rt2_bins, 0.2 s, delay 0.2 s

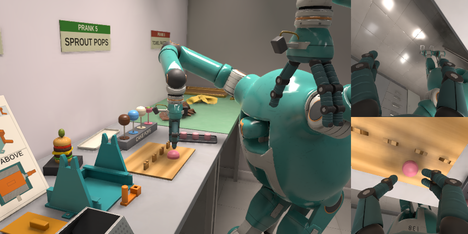R 401 -130 922, 0 0 -100, -33 -94 0, 50, tips 0 -34 145, 12 33 146, -12 34 147. L 345 398 1166, 0 0 -100, 0 -100 0, 126, tips 0 75 145, 12 -74 147, -12 -74 147. Base. Camera 758 812 1283, -35 -90 -26, -94 35 3

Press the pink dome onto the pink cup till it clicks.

0 128 129 117 128 128 128 169 128 131 128 128 124 128 128 124 128 128 128 128 128 128 128 0 128 128 128 128 128 128 128 128 128 128 128 128
